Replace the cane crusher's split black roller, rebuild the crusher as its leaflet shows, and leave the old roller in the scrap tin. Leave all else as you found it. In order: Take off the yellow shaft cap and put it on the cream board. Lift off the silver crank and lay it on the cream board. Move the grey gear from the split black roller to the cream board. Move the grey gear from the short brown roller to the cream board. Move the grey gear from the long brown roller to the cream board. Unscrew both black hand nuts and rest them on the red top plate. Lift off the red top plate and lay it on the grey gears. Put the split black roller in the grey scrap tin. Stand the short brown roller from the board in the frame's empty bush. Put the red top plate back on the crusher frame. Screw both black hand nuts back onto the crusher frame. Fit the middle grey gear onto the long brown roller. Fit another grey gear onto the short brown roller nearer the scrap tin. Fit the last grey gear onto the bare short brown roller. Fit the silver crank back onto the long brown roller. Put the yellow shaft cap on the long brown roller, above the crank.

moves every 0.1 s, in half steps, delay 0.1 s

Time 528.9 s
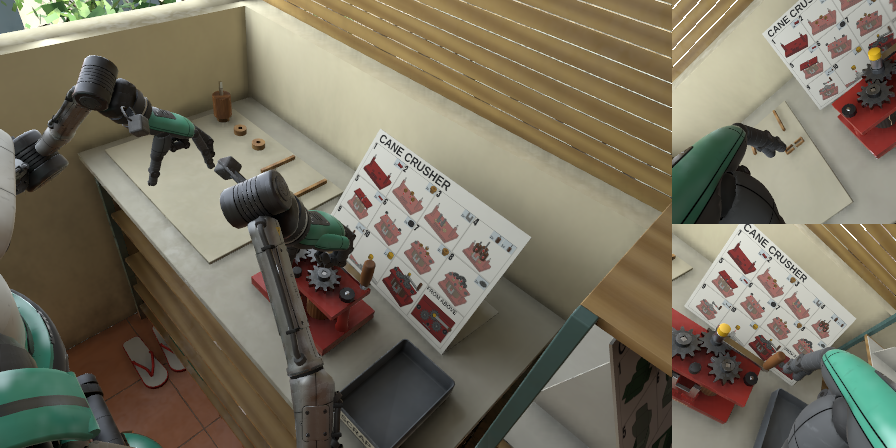C543 R504638375501600499578500563096t515488623i523606624m506606625r490540566l479539560e507634290 L442640434500600500422500438089t515506624i523404626m506400625r490460566l479461560e365649444

R516508492500494500500e500490470 L583514481500508500500t500487500i501510500m500512500e538462511
R519508490500494500500e499494469 L596516476500510500500t500488500i500511500m500512500e549454510
R523510488500494500500 L602520475499510498500t500487500i500511500m500512500e560466502
R526512486501492502500 L605518476499510498500t500488500i500510500m500512500e575486492
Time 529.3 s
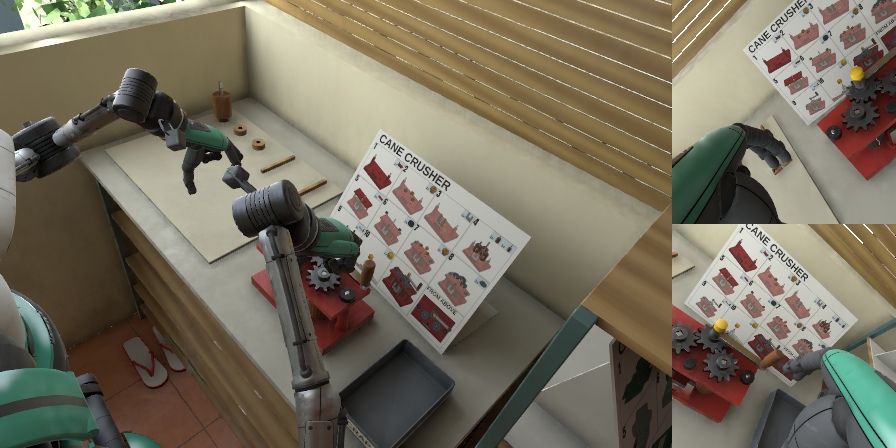C543 R508640373501600499575500566096t515488623i523606624m506606625r490540566l479539560e507632284 L460644430499600500418499443058t515490624i524419626m506416625r490460566l479461560e375642446

R530514484501490502500 L607518475501510497500i500503500m500503500
R532514483500490500500 L608518474501512497500t502471494i499514498m500513497r500500498l500500498
R532514483502490499500 L607520472501512497500t500499500i500502500m500503500r500499500l501500500
R528512485502492499500 L606518473501512497500t501489498i499507499m500509499r500500499l501500500
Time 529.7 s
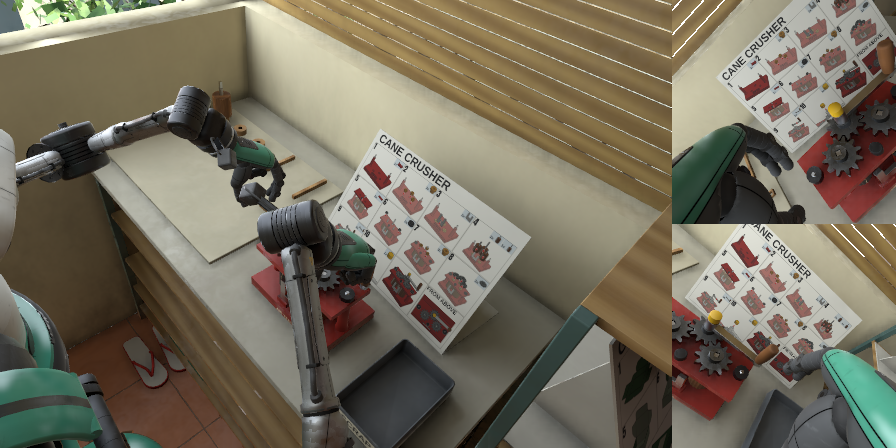C543 R513642370500600499571500571096t515488623i523606624m506606625r490540566l479539560e507633279 L479647425499600500414499449028t516471622i523429625m506427624r490460565l478461559e388641443

R526512486500492500500 L606518473501510497500t499512502i500495500m500497501r500500501l500500501
R521508489500494500500 L605518476501510497500i500496500
R519510490501494502500 L601520478501510497500
R514508492 L581522482501508497500
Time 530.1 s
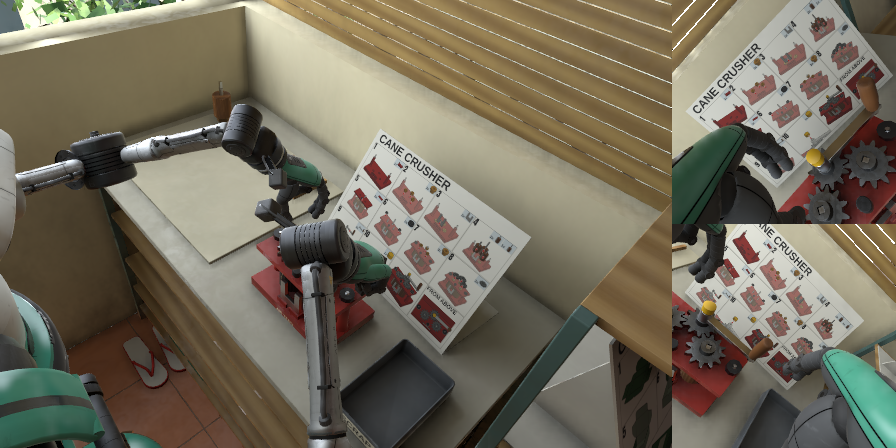C543 R519645367500600500567500575096t515488623i523606624m506606625r490540566l479539560e505635273 L502651420499600500410499456040t515480624i523425625m506425625r490460566l479461559e407640433

R511504492500496500500 L554528487501506497500
R506502494 L528524492
hold
hold
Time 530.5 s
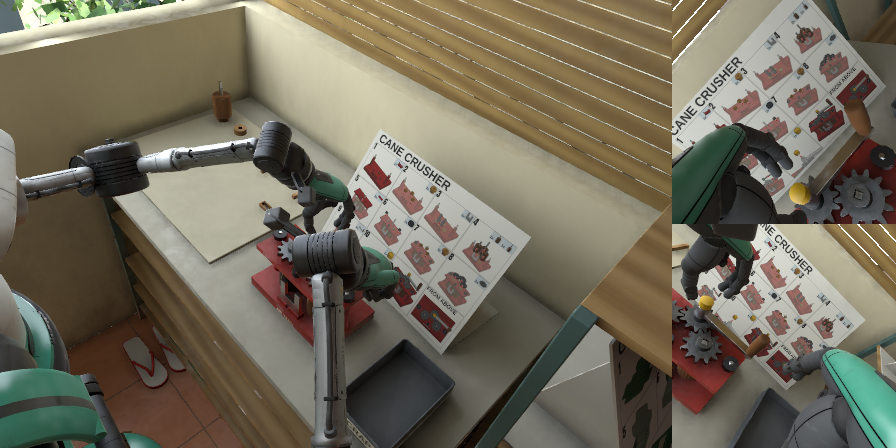C543 R521646366500600500565500576096t515488623i523606624m506606625r490540566l479539560e505635271 L510656418500600500409500458041t515481624i523425625m506425625r490460566l479461560e412640430

hold
hold
L501512502
L501526502
L499532503
